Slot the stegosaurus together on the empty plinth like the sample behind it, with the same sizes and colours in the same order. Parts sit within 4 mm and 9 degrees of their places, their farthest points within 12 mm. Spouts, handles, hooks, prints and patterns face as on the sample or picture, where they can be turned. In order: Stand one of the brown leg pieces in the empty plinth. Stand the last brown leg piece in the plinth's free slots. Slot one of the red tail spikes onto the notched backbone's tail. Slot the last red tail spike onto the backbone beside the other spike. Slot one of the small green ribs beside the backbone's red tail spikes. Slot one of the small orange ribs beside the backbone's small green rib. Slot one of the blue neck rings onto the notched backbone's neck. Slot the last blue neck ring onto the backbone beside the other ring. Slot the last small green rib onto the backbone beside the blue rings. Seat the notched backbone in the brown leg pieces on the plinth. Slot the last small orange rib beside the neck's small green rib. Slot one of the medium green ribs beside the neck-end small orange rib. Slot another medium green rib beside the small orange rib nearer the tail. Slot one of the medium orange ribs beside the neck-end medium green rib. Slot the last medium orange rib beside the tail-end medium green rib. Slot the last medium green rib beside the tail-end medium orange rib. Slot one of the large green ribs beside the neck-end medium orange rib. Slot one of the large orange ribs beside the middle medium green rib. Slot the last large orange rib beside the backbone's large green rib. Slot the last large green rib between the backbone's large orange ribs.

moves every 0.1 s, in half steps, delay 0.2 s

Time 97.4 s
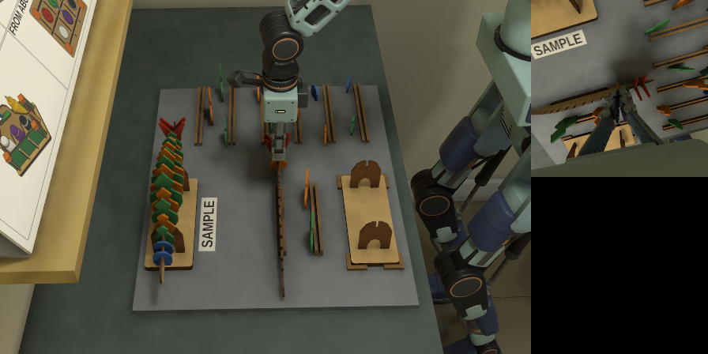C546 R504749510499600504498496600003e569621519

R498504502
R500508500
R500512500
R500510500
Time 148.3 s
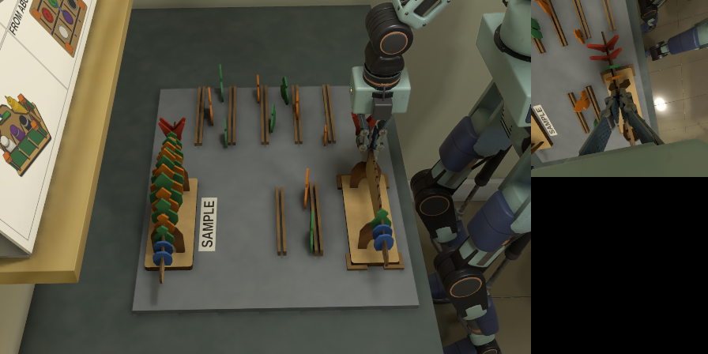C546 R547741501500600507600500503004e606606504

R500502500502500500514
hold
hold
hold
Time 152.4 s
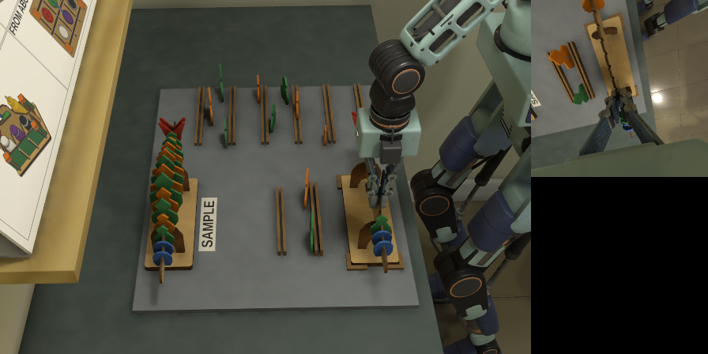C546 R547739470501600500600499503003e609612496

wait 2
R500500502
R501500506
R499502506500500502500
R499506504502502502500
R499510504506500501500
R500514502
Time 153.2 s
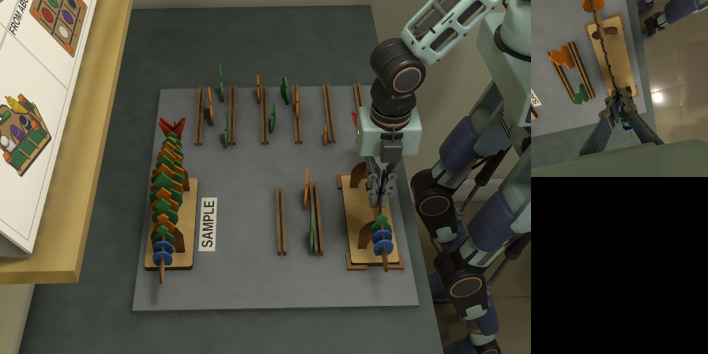C546 R547739471500600500600500502003e609612496

R500516502506500499500
R500520502506500499500
R500522502506500501500
hold
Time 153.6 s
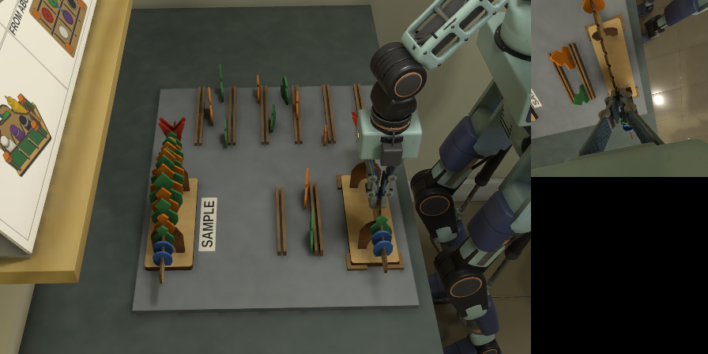C546 R547740470500600503600500502004e609613494

hold
hold
R500510502
R500506502500500500500
R500502502498500502500
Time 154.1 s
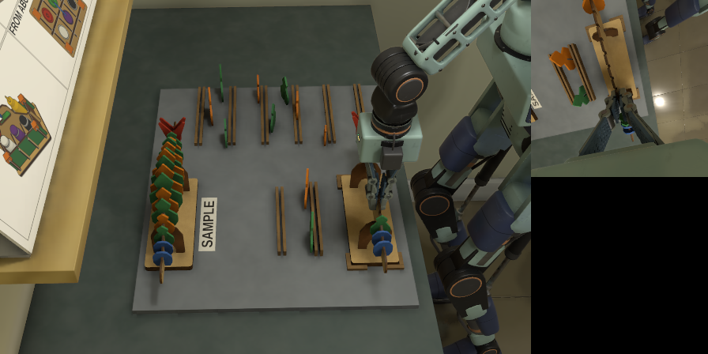C546 R547740471499600504600500502003e610614493

R501500504
hold
R500504502502500500500
R500508502506500501500
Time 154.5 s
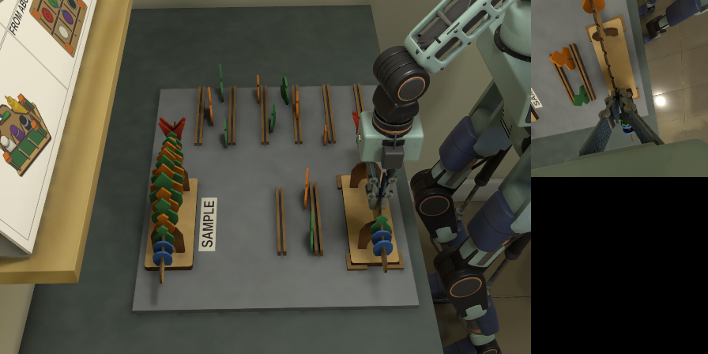C546 R548740471498600503600502502003e610613494

R500512500506500501500
R500516500506500501500
R500520500506500499500
R500520500506500499500
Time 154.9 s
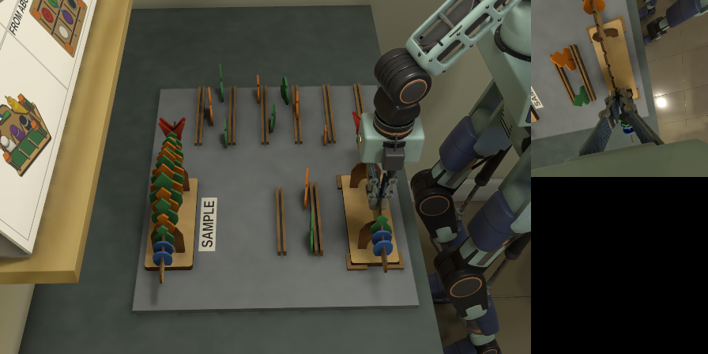C546 R548741471498600506600502502003e611615492

hold
hold
hold
R500510500500500500500
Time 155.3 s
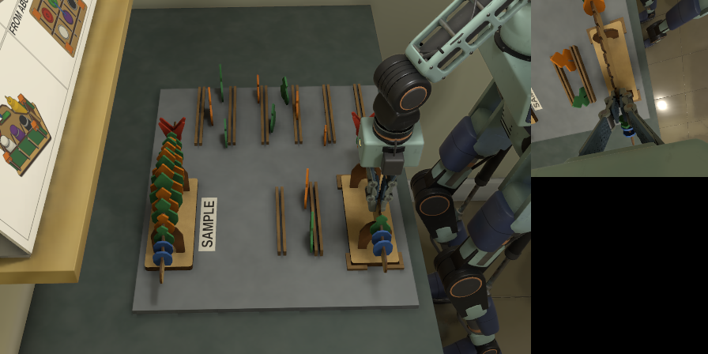C546 R547742470498600508600502502004e611616491

R500506500
R500502502498500500500
R500498502
R501496504
R499498506
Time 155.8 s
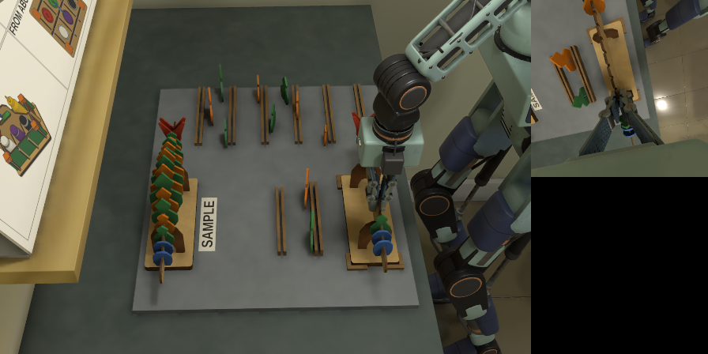C546 R547741471498600507600502502003e611615492

R499502506
R499508504504500501500
R499512504506500501500
R501514504506500501500
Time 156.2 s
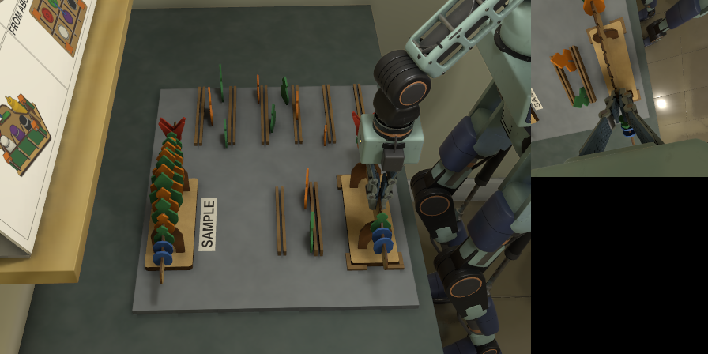C546 R548741471498600507600502502003e611615492

R501516504506500501500
R500520502508500500500
R500520502
R500518502504500499500
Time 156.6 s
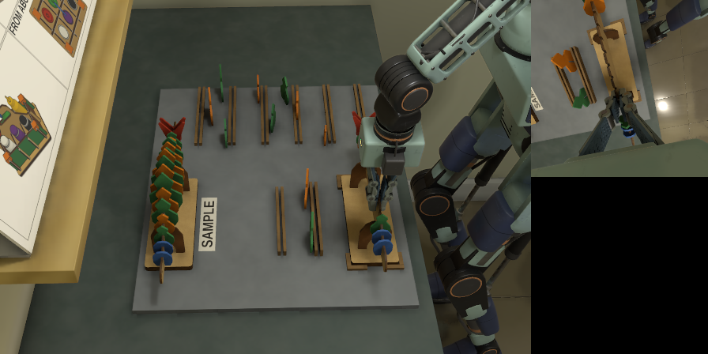C546 R547742471497599510600502502004e612617489

hold
hold
hold
R500510502
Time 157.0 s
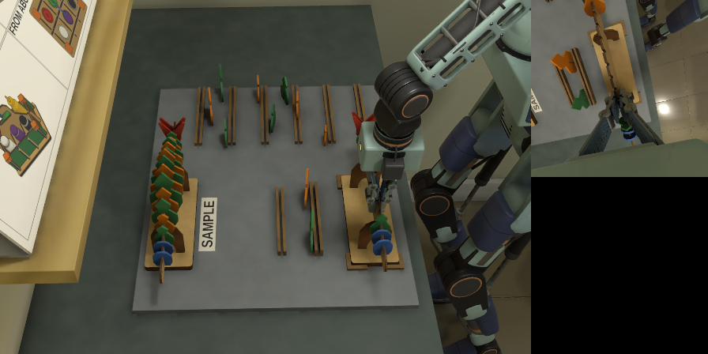C546 R547743471498599512600502502003e611618488

R500504502500500500500
R500502500498500500500
R500498498
hold
R499504496502500500500
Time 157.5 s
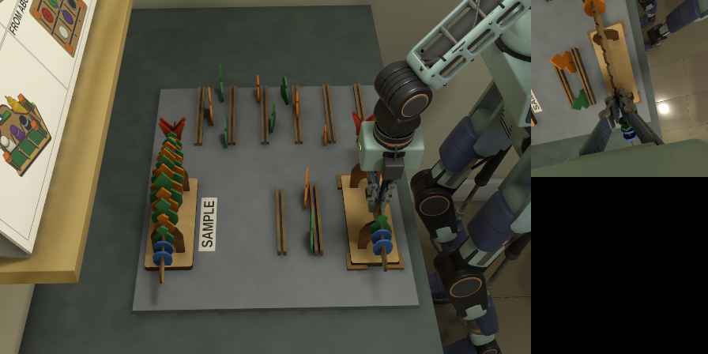C546 R547743471498599511600502502003e611617489

R499510496506500499500
R501512496506500501500
R501518496506500501500
R501522496506500501500
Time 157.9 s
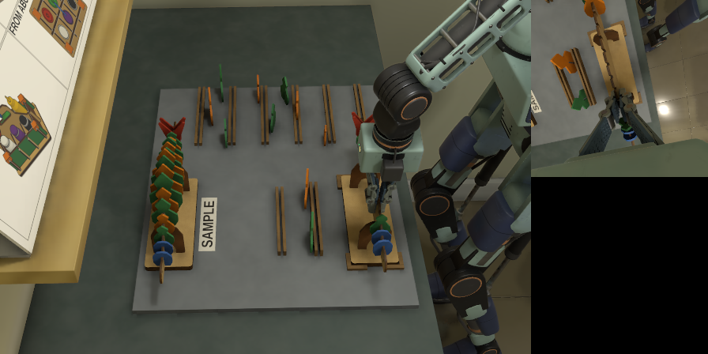C546 R547743471498599514600502502003e612619487

R501522496
R502516498502500500500
hold
hold
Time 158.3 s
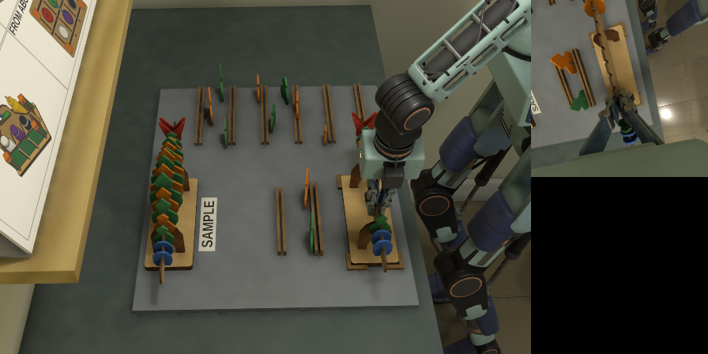C546 R547745470498598517600502502003e612621485

R500510498
R500506500
R500502500498500500500
R500500502
R499498506
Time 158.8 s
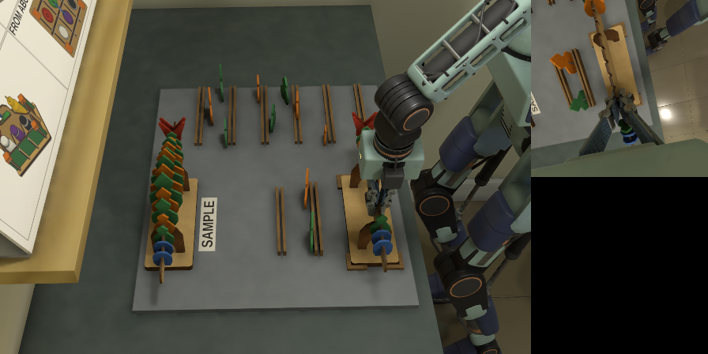C546 R547745470498598517600502502003e612621486

R500500508
R500502508502500500500
R499508506506500501500
R499512504
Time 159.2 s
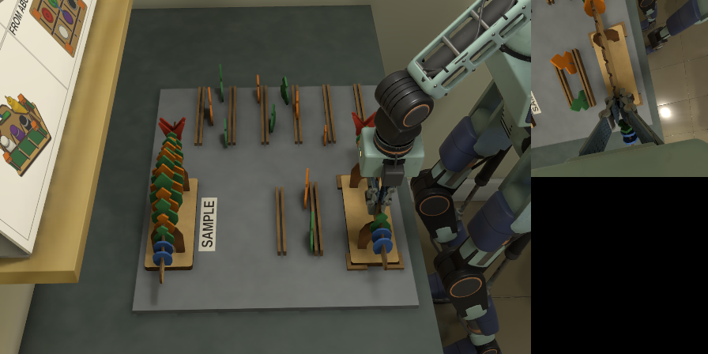C546 R547744471498599516600502502003e612620486

R500514498504500501500
R500518498506500501500
R500520498506500501500
R500520498504500501500
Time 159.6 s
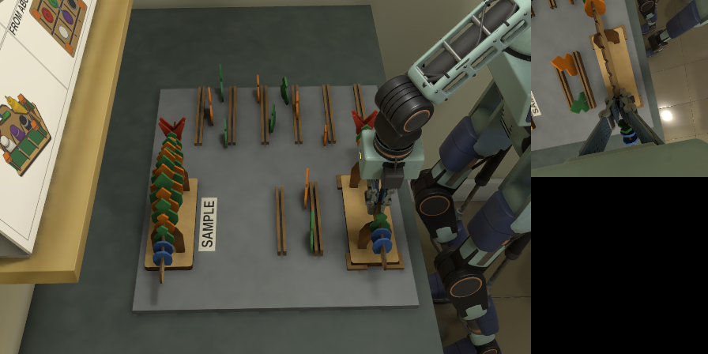C546 R547745471498598520600502502004e612623484

R500516500
hold
R500512500500500500500
hold
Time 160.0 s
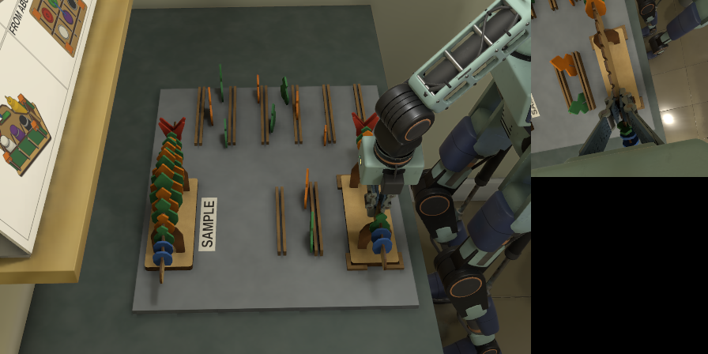C546 R547746471498597522600502502003e612624483

hold
R500508500
R500506500
R500502500
R500500500500500500500
R500500498
R499500496
R499502496
R499504496
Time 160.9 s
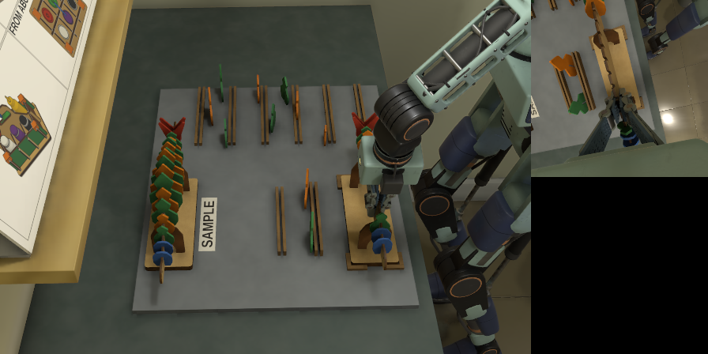C546 R547746471498597522600502502003e612624483

R500504498
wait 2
R500502498
R500498498
R499498496
R499498496
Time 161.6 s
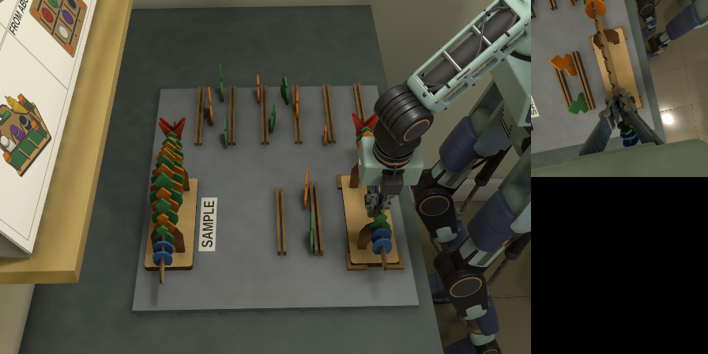C546 R547746471498597523600502502003e612624483

R499500494
hold
hold
hold
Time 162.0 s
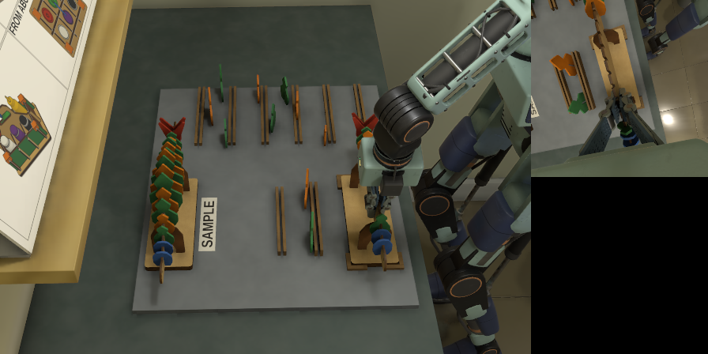C546 R547746470498597523600502502003e612625482

R499500496500500500500
R499504496502500500500
R499508496504500499500
R500508498
R500508500502500500500
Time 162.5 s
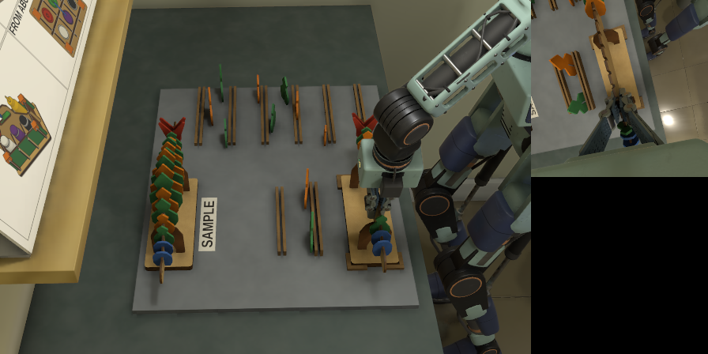C546 R547747470499597525600501501003e612627481

R500510502502500500500
R499510504
hold
hold
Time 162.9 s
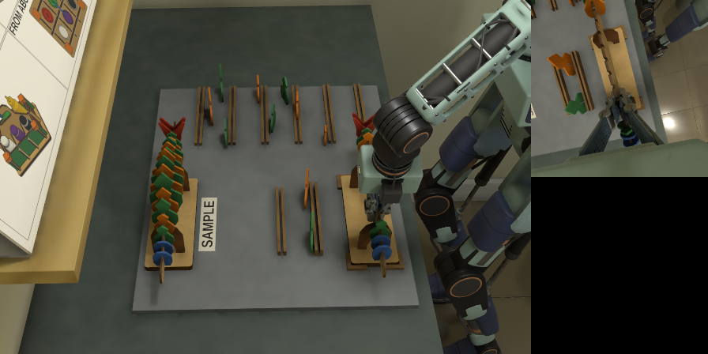C546 R547748470499596527600501502003e612628480

R499506506
R500504510
R498506513
R499508515502500498500
R499510515
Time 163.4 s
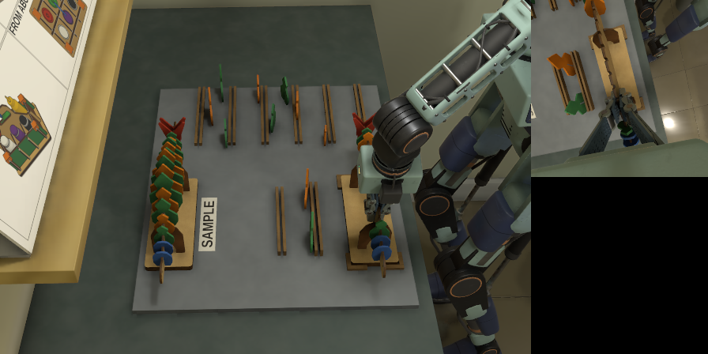C546 R547748470499597526600501502003e612628480

R498514513
R498516513
R500516512
R500516510
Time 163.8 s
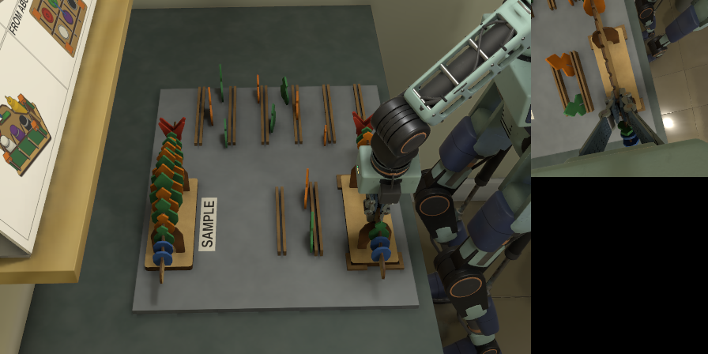C546 R547749470499597526600500502003e611628480

R499510506
R498504502
R500500500
R500498500
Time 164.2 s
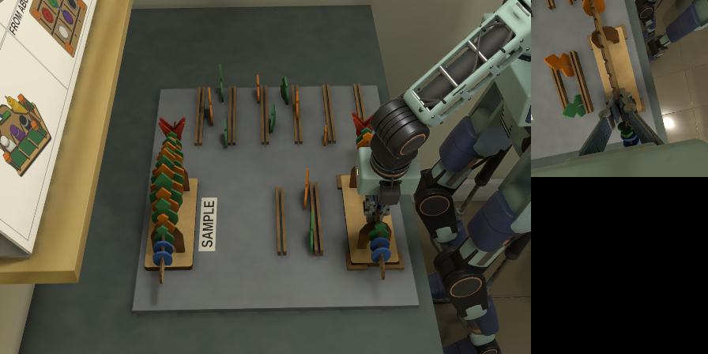C546 R547750471500596526600500501003e611629480

hold
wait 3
R498502502498500500500
R499504506496500499500
R498506511496502499500
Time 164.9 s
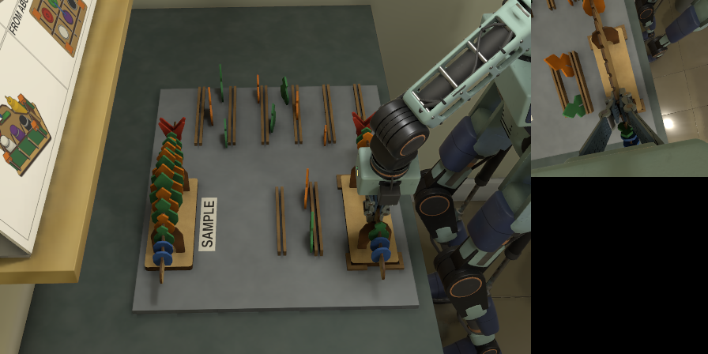C546 R547750471500596527600500501003e611628480

R498508513496502499500
R498512513
R498516513
R500512508
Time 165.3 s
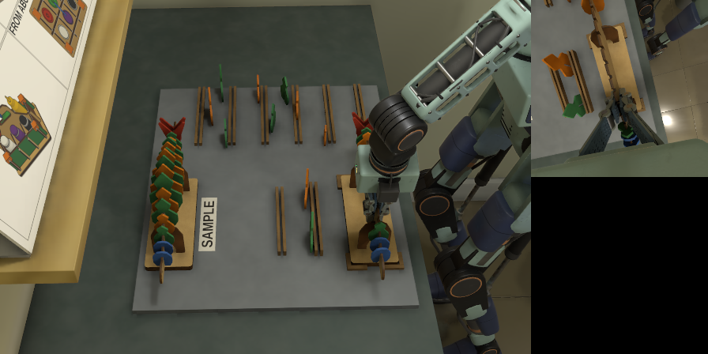C546 R547750471500597523600500501003e610627482

R499506504
R500502502504500501500
R500498500
hold
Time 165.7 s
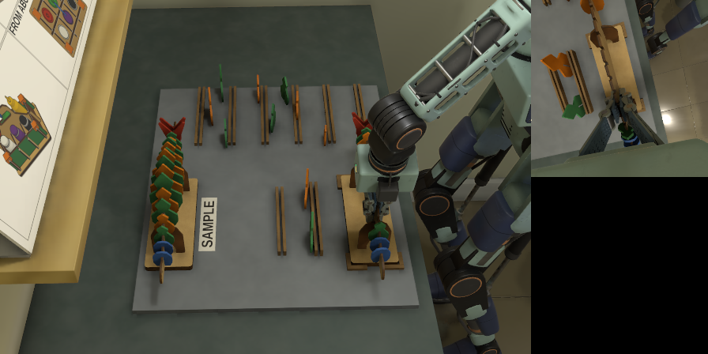C546 R547751471500597523600499501003e610627481

hold
hold
R500498500502500500514
hold
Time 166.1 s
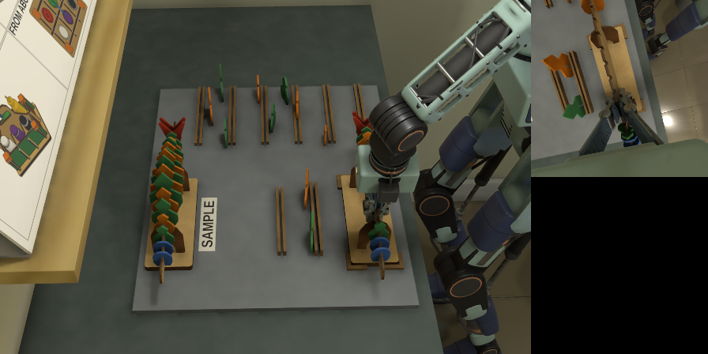C546 R547750471500597524600500501003e610627481

R500500498
hold
hold
hold
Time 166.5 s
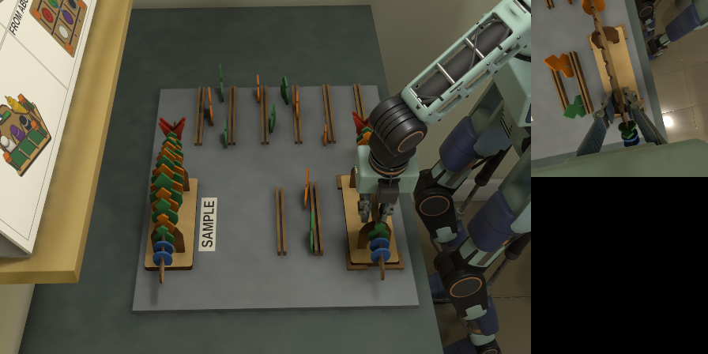C546 R547750471500597525600500501020e610628481

R500494500
R500482500
R500458500
R500434502
R500420502
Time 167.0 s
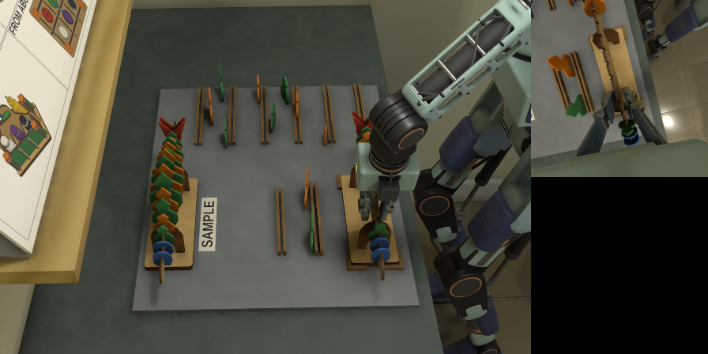C546 R547746471500597525600500501020e611625482

R501422504
R500434518496500499500e515460534
R499446547487500498500
R499458574482502500500
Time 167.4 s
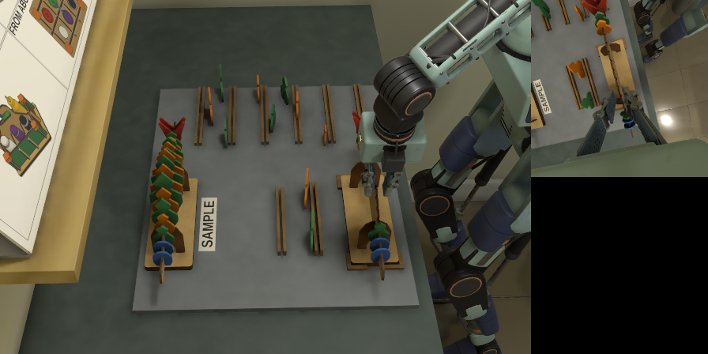C546 R547730473500597523600500501020e615616489

R498470590482502500500
R498484590482500500500
R497494588482500500500
R500506569485500499500
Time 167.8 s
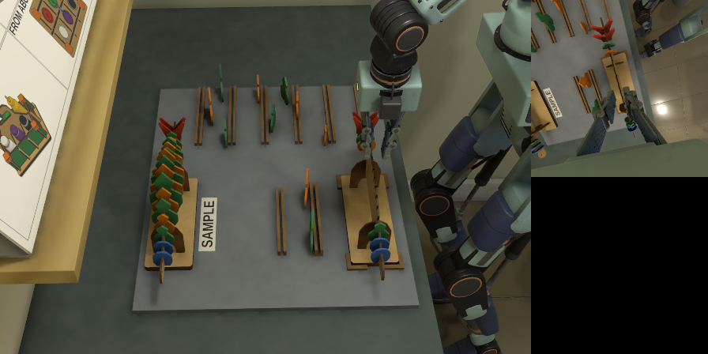C546 R547723490500600509600500501020e615602507

R500518539
R498518513500500500500
hold
R500502502500500500500
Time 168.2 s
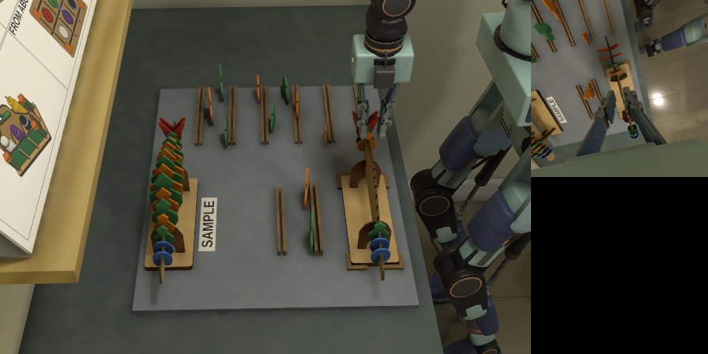C546 R547725500501600502600499501020e612599514

hold
hold
R500510498
R502520500
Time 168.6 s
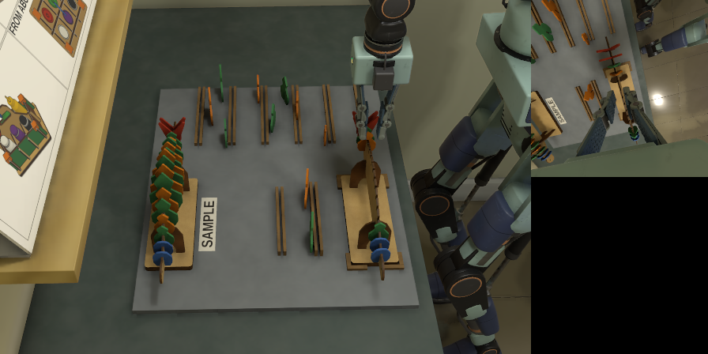C546 R547725500501600502600499501020e612599514

R502536500498500500500
R502548500496498501500
R500552500
R500550502
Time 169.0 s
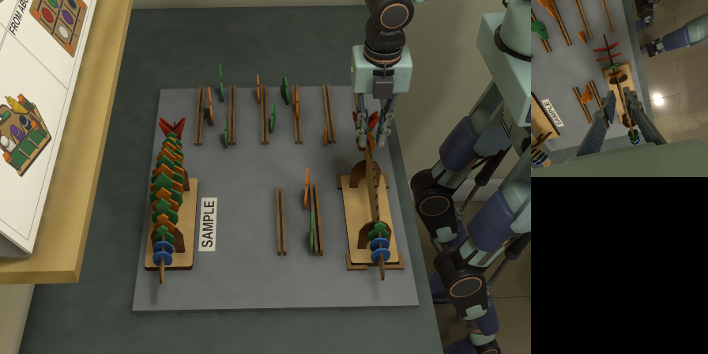C546 R547733500501600500600499502020e608602511

R500540502
R498526500
R500512498
hold
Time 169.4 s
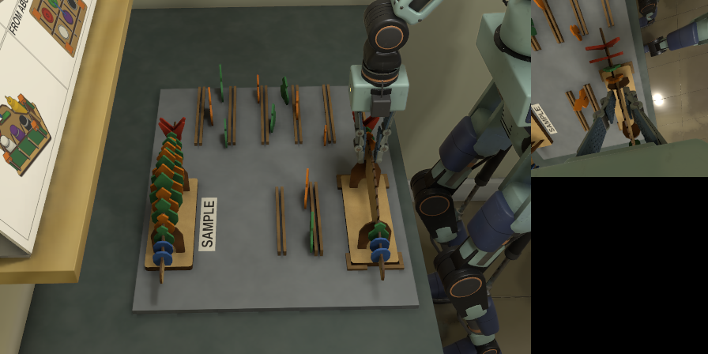C546 R547742501501600500600499502020e604605507

R500500500
hold
R500500500500500500480
hold
hold
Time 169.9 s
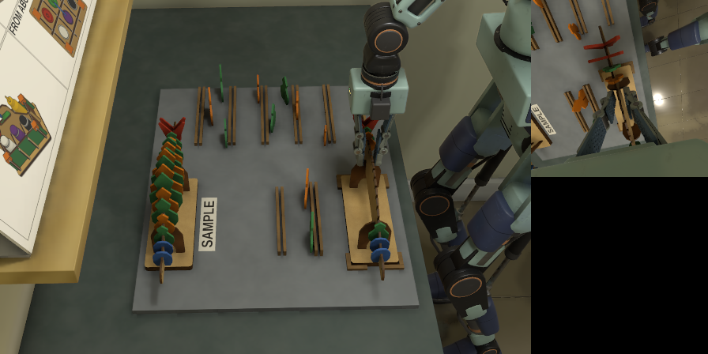C546 R547742500500600500600500502020e603605507

hold
hold
hold
hold
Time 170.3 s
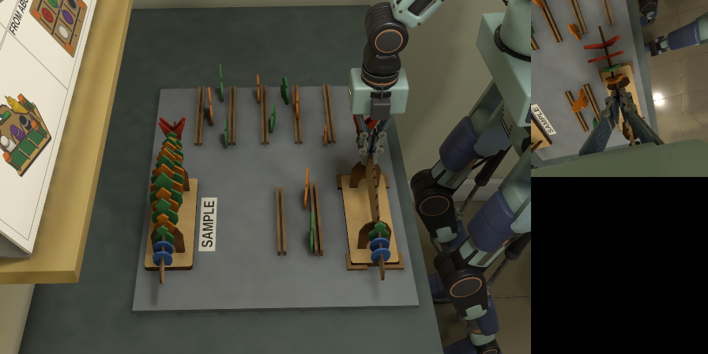C546 R547742500500600500600500502003e603605507

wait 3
R498500502498500500500
R499500506496498501500
R500504508496498501500
R500506508
R499510506
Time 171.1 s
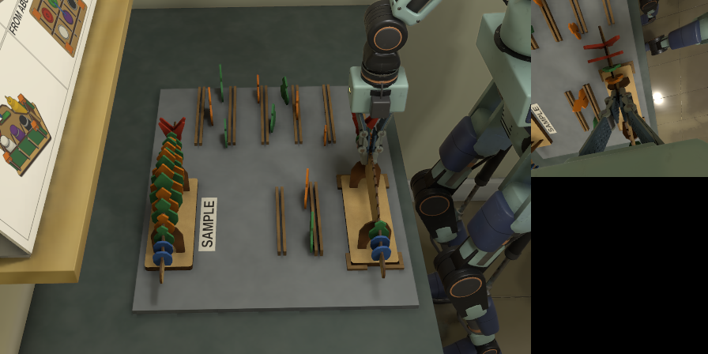C546 R547742501500600497600500503003e602605509

R501510504
R501512504
R500514502
R500518502
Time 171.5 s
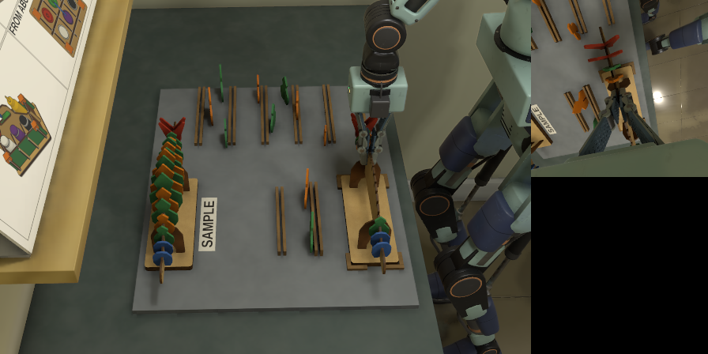C546 R547743502500600497600500502004e601605509

R500522502
hold
R500512500
R502508498
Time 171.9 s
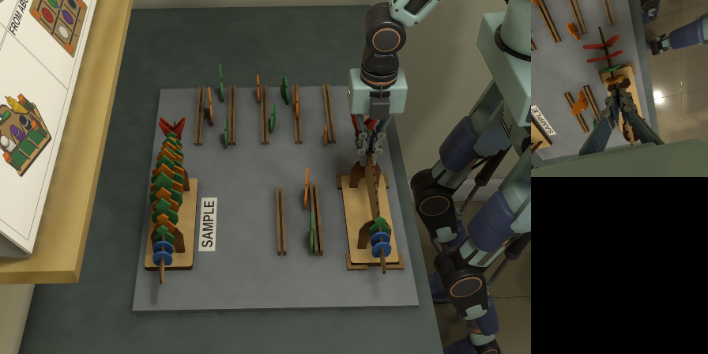C546 R547744502500600497600500502004e601605509

R502504498
R501502496
R501498496
R501496496
